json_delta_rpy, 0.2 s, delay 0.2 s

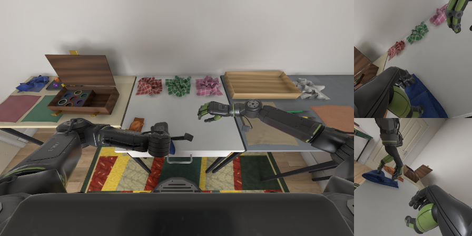R 445 -140 851, 12 48 -87, 22 85 49, 24, tips 15 27 124, 21 66 125, 4 67 125, -13 67 122, -27 68 110. L 357 58 823, 7 1 -100, -98 -16 -7, 56, tips 15 -11 124, 21 -82 125, 4 -83 125, -12 -83 122, -28 -85 109. Base. Head 0 55. Camera 94 -1 1362, 57 0 -82, 0 -100 0

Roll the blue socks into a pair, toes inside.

{"left": {"position": {"x": 4.0, "y": 0.2, "z": 1.1}, "rotation": {"roll": 0.9, "pitch": -2.7, "yaw": 0.0}}}
